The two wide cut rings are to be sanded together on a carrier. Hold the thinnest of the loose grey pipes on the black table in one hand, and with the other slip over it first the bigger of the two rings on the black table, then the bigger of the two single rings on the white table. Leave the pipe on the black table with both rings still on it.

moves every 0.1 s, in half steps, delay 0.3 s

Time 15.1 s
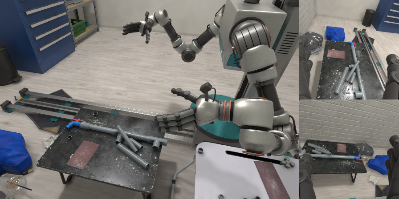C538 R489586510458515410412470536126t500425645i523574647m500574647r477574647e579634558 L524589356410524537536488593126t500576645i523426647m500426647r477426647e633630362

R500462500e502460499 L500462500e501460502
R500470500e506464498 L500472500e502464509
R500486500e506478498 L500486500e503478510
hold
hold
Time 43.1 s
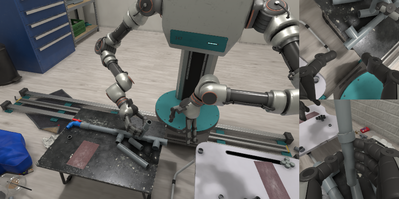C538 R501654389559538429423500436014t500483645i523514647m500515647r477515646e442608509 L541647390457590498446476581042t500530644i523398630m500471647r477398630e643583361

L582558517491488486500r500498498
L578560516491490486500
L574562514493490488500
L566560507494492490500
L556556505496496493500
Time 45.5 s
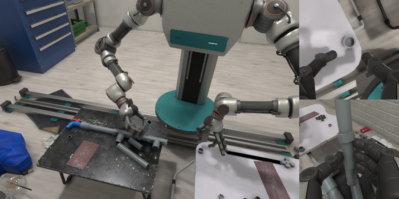C538 R501654389559538429423500436014t500483645i523514647m500515647r477515646e442608509 L581683397479595479430500571040t500530644i523398629m500472647r477399631e662595374

Rt500523489r500486494 L492526494t500499501i500499499m500498501r500496496
L495520494t500501501r500497498
L497510497i500496497
Lr500496496
Li500498498r500498498
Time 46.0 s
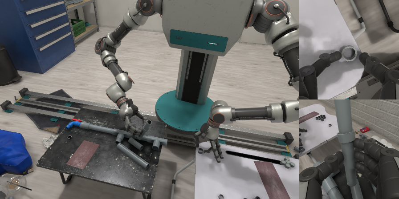C538 R501654389559538429423500436014t500483645i523514647m500515647r477515646e442608509 L578692394479595479430500571031t500527644i523400631m500478646r477401633e658598374

Lr500498498
Lt500497500m500503500
L500502500t500495500m500505500
L500504500t500495500m500505500
L500504500t500495500m500505500
Lt500495500m500505500
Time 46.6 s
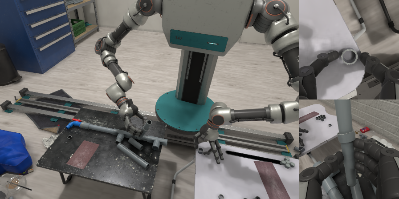C538 R501654389559538429423500436014t500483645i523514647m500515647r477515646e442608509 L578693393479595479430500571034t500527645i523398629m500475647r477398629e657598374

Lt500499500m500501500
Lt500495498i500502502m500508497r500502502
Lt500491497i500506505m500516494r500506505
L500498500t500487495m500520492
L500484500i500506505r500506505
L500468500t500487495i500506505r500506505
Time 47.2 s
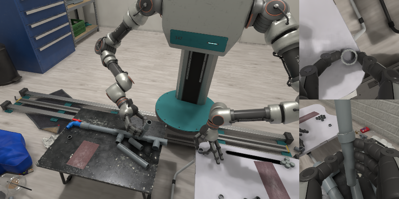C538 R501654389559538429423500436014t500483645i523514647m500515647r477515646e442608509 L578694393479595479430500571024t500522645i523398629m500480647r477397629e657598374

L494448499i500506505m500519493r500506505
L489432499t500489497i500507505m500516494r500507505
L479422497501504502500t500491497m500514495r500507504
L466418494501506502500t500490497m500516494r500504502
L452420493501508504500t500488496i500503502m500518493r500505503
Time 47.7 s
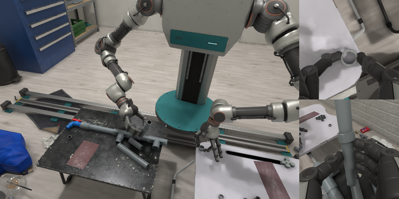C538 R501654389559538429423500436014t500483645i523514647m500515647r477515646e442608509 L577687393479595479430500571021t500521644i523406637m500482646r477406636e658596373

L441424492502508506500t500487496i500503502m500519493r500507504e462470470
L434428493502510506500t500489497m500516494
L430430491502512506500t500493498m500511496
L429430489502510506500t500495498i500500499m500509497
L430430491502510506500i500499499
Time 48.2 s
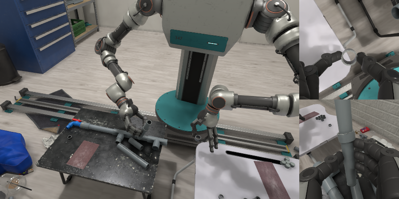C538 R501654389559538429423500436014t500483645i523514647m500515647r477515646e442608509 L567666391475595481434497575021t500521645i523412641m500482646r477415642e654588366

L430430491502510506500i500499499
L429428489501510507500i500503501
L429430489501512507500
L430430491502512506500
L431434490502510506500i500504502r500500499
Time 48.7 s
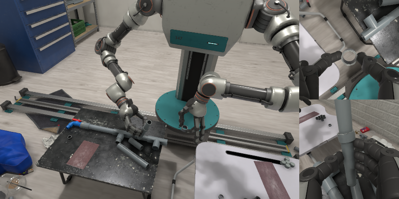C538 R501654389559538429423500436014t500483645i523514647m500515647r477515646e442608509 L548646389468594486442492581022t500521645i523413641m500481646r477419644e640581359

L433440488502508506500
L434456487502508506500
L439472486501506504500
L453490487
L467500488
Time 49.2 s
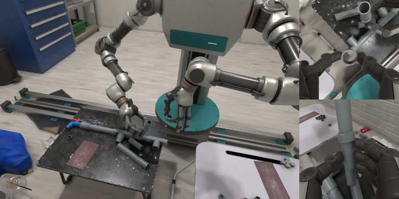C538 R501654389559538429423500436014t500483645i523514647m500515647r477515646e442608509 L529628386462592491451488586022t500521645i523419644m500481646r477420644e626573356

L482504494500500503500
hold
hold
hold
hold
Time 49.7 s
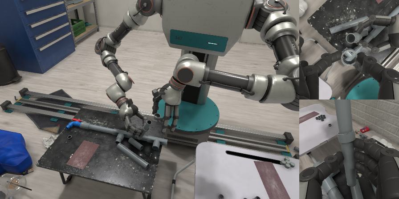C538 R501654389559538429423500436014t500483645i523514647m500515647r477515646e442608509 L517625383460591492453487587022t500521645i523420644m500481646r477419643e618572356

L488500492
L474500485
L470502486
L474504491
L482506494
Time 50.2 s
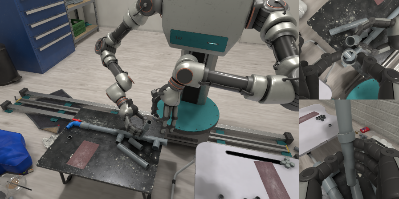C538 R501654389559538429423500436014t500483645i523514647m500515647r477515646e442608509 L515625382459591492454487588022t500521645i523420644m500481646r477419643e617572356

L489508496
L494508499
L497506503
L498504501
L502504499
